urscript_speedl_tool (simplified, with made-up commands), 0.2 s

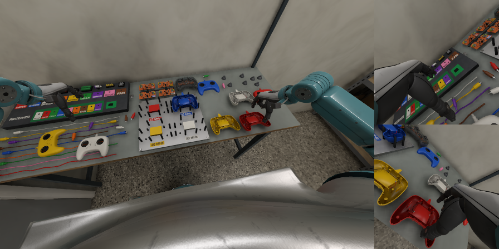R 329 465 337, 4 98 -17, -19 18 97, 55, tips 15 -1 124, 15 94 125, 6 44 74. L -439 389 311, 0 100 1, 19 1 -98, 96, tips 15 12 123, 21 -106 124, 4 -106 125. Base. Camera 531, 0 86 51, 100 0 0

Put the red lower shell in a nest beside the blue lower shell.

right: speedl(in_tool([-0.001, 0.005, 0.030, 0.00, 0.00, 0.00]), a=5)
right: rq_move(107)
right: set_thumb([0.000, 0.000, 0.000])
right: set_index([0.000, 0.000, 0.000])
right: set_middle([0.000, 0.000, 0.000])
left: speedl(in_tool([0.000, 0.000, 0.000, 0.00, 0.00, 0.00]), a=5)
left: rq_move(0)
left: set_thumb([0.000, 0.000, 0.000])
left: set_index([0.000, 0.000, 0.000])
left: set_middle([0.000, 0.000, 0.000])
set_base([0.000, 0.000, 0.00])
